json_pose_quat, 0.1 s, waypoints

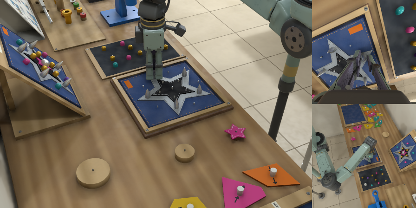R 598 -176 36, 0 0 -100, -39 -92 0, 19. Base. Camera 979 637 681, -32 -69 -65, -90 44 -2
{"arm": {"position": [0.598, -0.176, 0.036], "rotation": [0.001, -0.980, 0.200, 0.000], "gripper": 0.019}, "base": [0.000, 0.000, 0.000]}

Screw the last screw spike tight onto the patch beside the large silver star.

{"arm": {"position": [0.599, -0.177, 0.035], "rotation": [0.002, -0.988, -0.155, -0.002], "gripper": 0.008}}
